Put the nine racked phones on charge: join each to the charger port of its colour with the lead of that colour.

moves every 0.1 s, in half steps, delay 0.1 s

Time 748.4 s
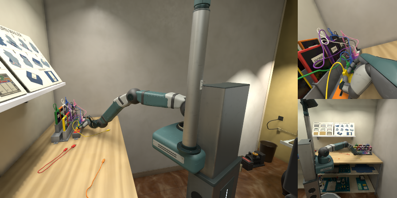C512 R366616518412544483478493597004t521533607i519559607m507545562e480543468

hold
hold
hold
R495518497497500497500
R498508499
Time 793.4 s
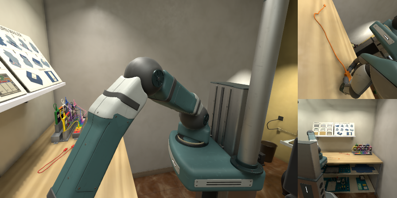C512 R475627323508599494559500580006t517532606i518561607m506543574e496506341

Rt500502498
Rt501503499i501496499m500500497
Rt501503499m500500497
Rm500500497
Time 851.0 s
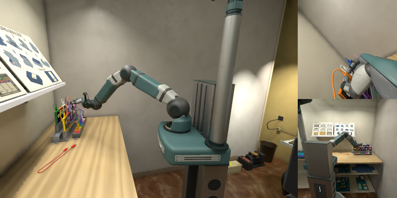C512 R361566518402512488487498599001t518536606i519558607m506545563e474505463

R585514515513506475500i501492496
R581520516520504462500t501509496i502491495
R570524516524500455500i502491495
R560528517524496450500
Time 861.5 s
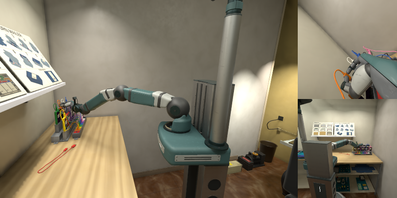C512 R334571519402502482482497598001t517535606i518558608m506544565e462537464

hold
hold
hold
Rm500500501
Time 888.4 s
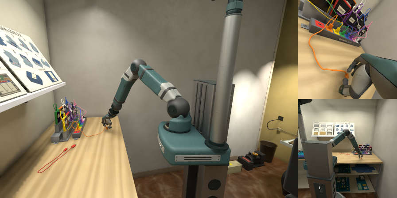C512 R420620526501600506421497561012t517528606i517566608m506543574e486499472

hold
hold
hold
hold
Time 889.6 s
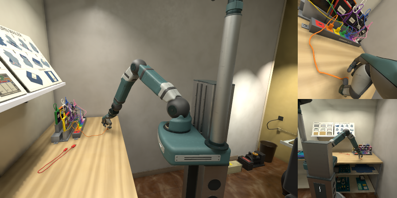C512 R420620526501600506421497561012t517528606i517566608m506543574e486499472

hold
hold
hold
hold
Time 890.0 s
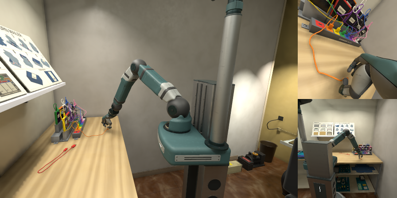C512 R420620526501600506421497561012t517528606i517566608m506543574e486499472

R506494494
R515488489
R519486486
R519486486
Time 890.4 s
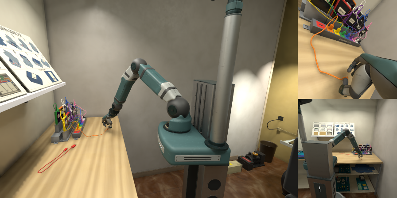C512 R422619525501600506421497561012t517528606i517566608m506543574e487498471

R517486488498502501500
R515488489
R510492493
hold
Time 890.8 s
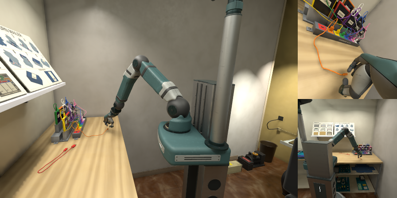C512 R425616522501600505421497562012t517528606i517566608m506543574e489494469

hold
hold
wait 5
R495502504510488497500t500501499i500498499
R492506509520476496500t500502499i500497499m500500497
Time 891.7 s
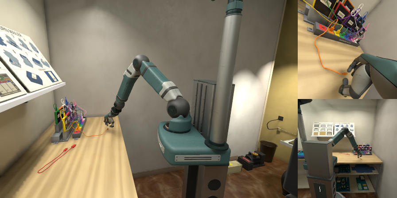C512 R426616522501600505422498562012t517528606i517566608m506543574e489493469

R489508512527470493500t500501500i500498500m500500499
R489510512531466492500t500501500i500498499m500500498
R487512512535464491500t500500501i500500501m500500502
R487512512537466490500
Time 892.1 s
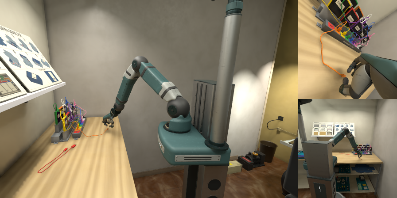C512 R424617525503597524410492543010t517529606i518564608m506543573e488495470

R489512512533470492500i500501500
R493512511527476493500
R496518508518486496500
R498524507508494498500
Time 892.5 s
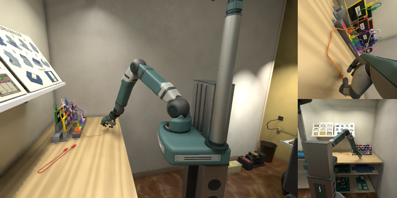C512 R421620529501587549402490518010t517529607i518565607m506543574e484500472

R500526506
R500522506
R501514502
R500504500t500505500i500496501
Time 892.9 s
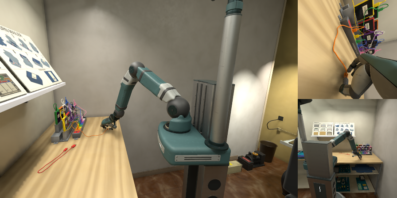C512 R421625530501586551402491517010t517529607i518565607m506543574e483504473

hold
Ri500495500
Ri501494500
Ri501494500
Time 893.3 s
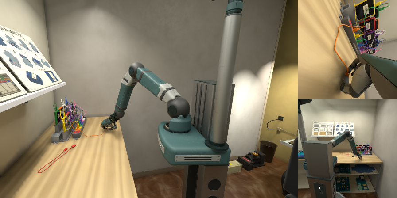C512 R421625530501586551402491517003t517534607i518561608m506543574e483504473

Rt501501500i501495500
Rt501502500i501494500
Rt500499499i500498499
Rt500500499i500498498m500500498
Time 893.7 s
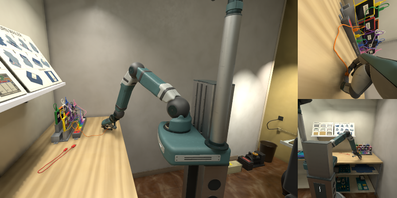C512 R421625530501586551402491517000t518535607i519556609m506543574e483504473

Rt500502499i500497498m500500497
Rt500503499m500500497
Rm500500497
Rm500500497
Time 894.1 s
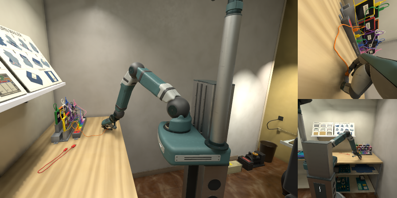C512 R421625530501586551402491517000t518534606i519555608m506544572e483504473

hold
Rm500500498
hold
R502502499492506500500
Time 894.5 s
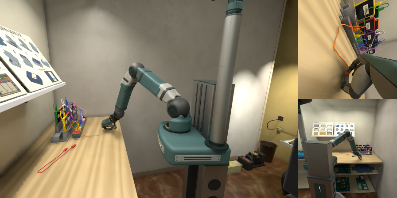C512 R421625530501586551402491517000t518535606i519554608m507544568e483504473

R504504499484512501500
R506502498482514502500
R506502498482516502500
R506504498479516500500
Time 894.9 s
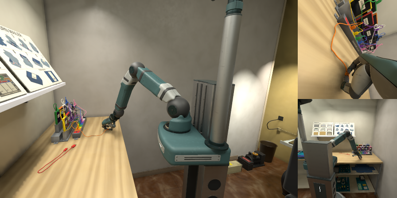C512 R422626529504592539404493528000t517535606i519555608m507544568e484503474

R506506498479516500500
R506504498481516500500
R508502498481518500500
R508502500481518500500
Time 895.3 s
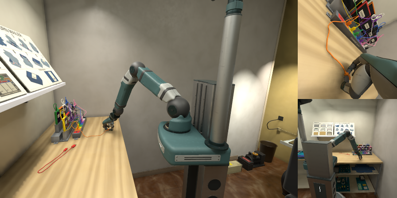C512 R424627528508597524409498541000t517535606i519555608m507544568e484503474

R508502500483518499500
R508502498486518502500
R507502496490518507500
R508502498490518509500
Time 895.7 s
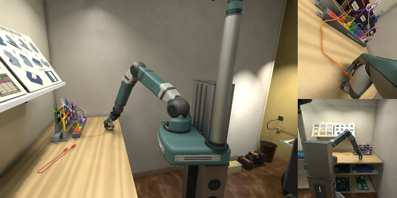C512 R425627527509599513414501551000t517535606i519554608m507544568e485503474

R506502498490518507500
R506502498490518509500
R506502498492516509500
R506500498495510506500
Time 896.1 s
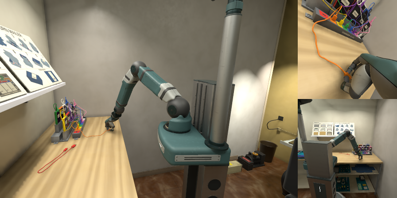C512 R426627527503600505422499562000t517535606i519554608m507544568e486502475

hold
hold
hold
Rt500501500i500499499
Rt499500500i500499500
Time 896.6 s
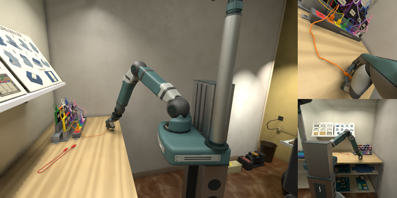C512 R427627526502600504424499564000t517535606i519554608m507544568e486502475

Rt500498500i500502500
Rt500495501i499504500
Rt500494500i499509499m500500502
hold
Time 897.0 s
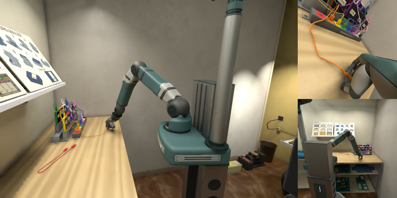C512 R427627526502600504424499564004t517532607i518557608m507544568e486502475

Rt501501500i500504500m500500502
Ri500501500m500500502
R500494500t500499500i499503500m500500504
R500484500
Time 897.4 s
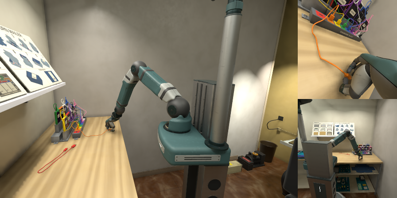C512 R427627526502600504424499564008t518530607i518563608m507544570e486502475

R503478497
R510476491i500501500
R513476488
R517478486
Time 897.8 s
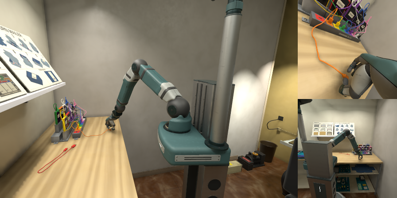C512 R427623526502600504424499564012t517528606i517566608m507544574e488498473

R513484489
hold
hold
hold
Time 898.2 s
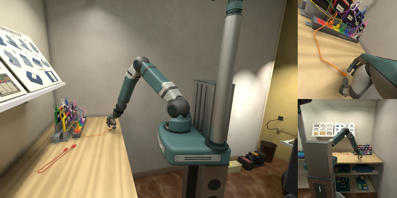C512 R430620524502600504424499564012t517528606i517566608m507544574e490495471

hold
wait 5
R496502501507488496500t500505500i500495500
R490504503514476491500
R485508505521468487500i501495500
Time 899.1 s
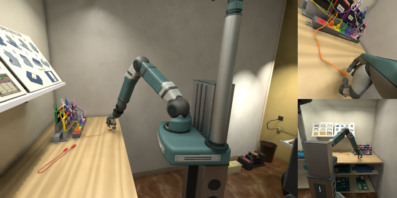C512 R430620524503600506421499562011t517529606i517565608m507544574e489495471

R483508505523464486500i501495500
R485508505523464486500
R487508504519470488500t500498500i500499500
R490512503512480492500t501500499i500498499m500500499
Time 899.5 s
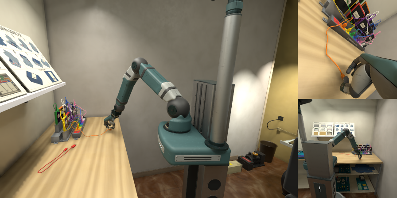C512 R426622526510596526407499537003t517533606i519559608m507544574e486498472

R496516501507490496500t501503500i500499500m499500500
R500512500t500502500i500499500
R500504500t500501499i500498499
R500504500t500503498i501496498m500500497
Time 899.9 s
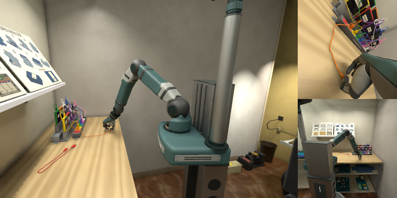C512 R426624526511595531405501531001t518535606i519558608m506543574e485500472

R500508500
Rm501500497
Rm500500497
R504504499t500499503i499503502m500500502
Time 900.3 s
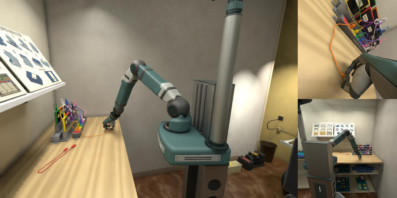C512 R425625526510595531405500531000t518538603i520554606m506543570e485500472

R508504498t500498504m500499503
R508504498t500497504
R508506500t500496505m500500502
R508508500t501495505
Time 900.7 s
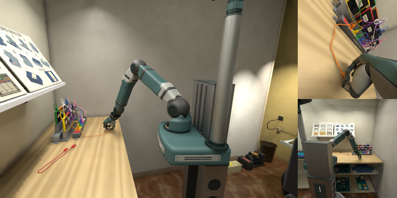C512 R426625526510595531405500531000t517539604i519557608m506543573e485500472

R508508500t501494505m500501501
R508510500500502500500t501493505
R508510500t501493506
R506512500t501493506
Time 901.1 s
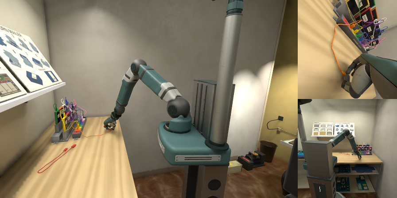C512 R428625525510595531405500532000t518535607i519557608m506543574e486499472

Rt500498502
Rt500501499
Rt500503498
Rt500503497
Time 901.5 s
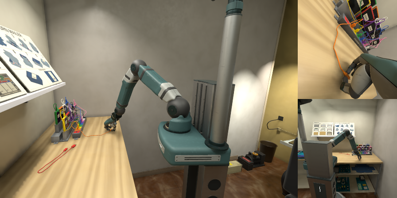C512 R428626526511595531405500532002t518534609i519558608m506543574e486500473

hold
hold
Rt500501499
hold
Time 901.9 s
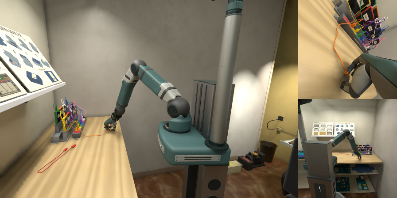C512 R428626526511595531405500532000t518536607i518558608m506543574e486500473

hold
Rt500501500
hold
Ri500499499
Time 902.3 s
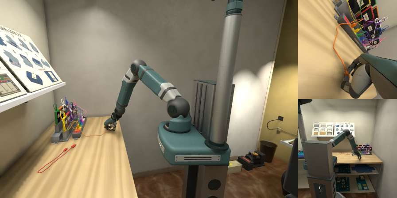C512 R428626526511595531405500532000t518536606i518558608m506543574e486500473

Rt500501499i500497499m500500498
Rm500500497
Rt500502499m500500497
R500500500501500502500t500502499m500500497
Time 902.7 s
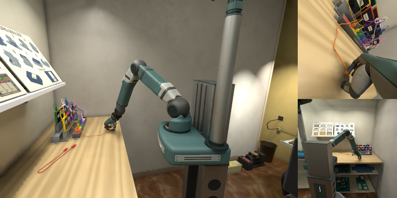C512 R428626526511595531405500532000t518536606i519556608m506543572e486500473

R498492501506504513500m500500497
R498484501512508526500m500500497
R498478501518510536500t500502499i500498499m500500497
R496480501520512542500
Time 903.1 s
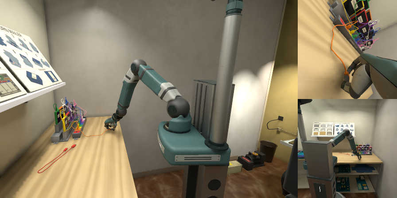C512 R427623526497592538408482536000t518537606i519556608m507544568e486499473

R496486499521510546500
R495492497521508546500
R496496495521506546500
R497496497520504544500
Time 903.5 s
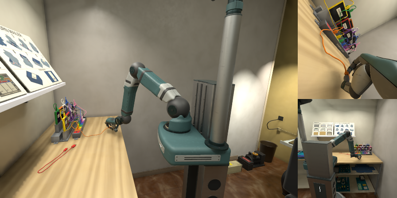C512 R425620526473582550421452537000t517537606i519556608m507544567e484504475

R497498499518502536500
R497498499513502529500
hold
R499500498502500506500
